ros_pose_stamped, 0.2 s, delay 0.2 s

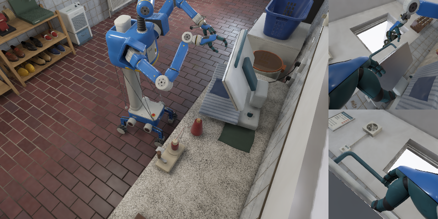R 664 -82 485, 78 9 -62, 62 7 78, 57, tips 15 11 125, 21 83 125, 4 83 126. L 538 233 340, 56 -44 -70, -56 43 -71, 58, tips 15 -10 124, 21 -83 125, 4 -83 125. Base. Camera 782 -1269 1256, -26 58 -77, 92 39 -1
right_pose: {position: {x: 0.6637, y: -0.0818, z: 0.4853}, orientation: {x: 0.599, y: 0.672, z: 0.325, w: 0.289}}
right_gripper: {position: 0.0572}
right_thumb: {thumb_x: 0.0153, thumb_y: 0.0109, thumb_z: 0.1247}
right_index: {index_x: 0.0208, index_y: 0.0834, index_z: 0.1253}
right_middle: {middle_x: 0.0040, middle_y: 0.0829, middle_z: 0.1256}
left_pose: {position: {x: 0.5379, y: 0.2326, z: 0.3396}, orientation: {x: -0.406, y: 0.829, z: -0.347, w: 0.168}}
left_gripper: {position: 0.0578}
left_thumb: {thumb_x: 0.0152, thumb_y: -0.0102, thumb_z: 0.1243}
left_index: {index_x: 0.0211, index_y: -0.0828, index_z: 0.1254}
left_middle: {middle_x: 0.0037, middle_y: -0.0833, middle_z: 0.1253}
base: {forward: 0.0000, left: 0.0000, turn_left: 0.000}

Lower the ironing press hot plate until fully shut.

right_pose: {position: {x: 0.7195, y: -0.0709, z: 0.5584}, orientation: {x: 0.607, y: 0.648, z: 0.337, w: 0.313}}
right_thumb: {thumb_x: 0.0151, thumb_y: 0.0101, thumb_z: 0.1249}
right_middle: {middle_x: 0.0041, middle_y: 0.0823, middle_z: 0.1259}
left_pose: {position: {x: 0.5383, y: 0.2341, z: 0.3386}, orientation: {x: -0.406, y: 0.829, z: -0.347, w: 0.167}}
left_gripper: {position: 0.0580}
left_thumb: {thumb_x: 0.0150, thumb_y: -0.0100, thumb_z: 0.1243}
left_index: {index_x: 0.0216, index_y: -0.0826, index_z: 0.1250}
base: {forward: 0.0001, left: 0.0001, turn_left: 0.000}
